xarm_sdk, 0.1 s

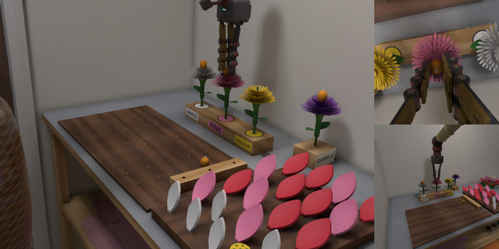R 801 -133 201, 0 0 -100, 48 88 0, 19. Camera -208 -734 489, 75 55 -37, 60 -80 3
arm.set_servo_cartesian([801.2, -133.2, 201.4, 179.8, -0.1, 151.3])
arm.set_gripper_position(122)

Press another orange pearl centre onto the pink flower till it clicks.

arm.set_servo_cartesian([801.1, -133.4, 196.7, 179.7, -0.2, 151.3])
arm.set_gripper_position(60)
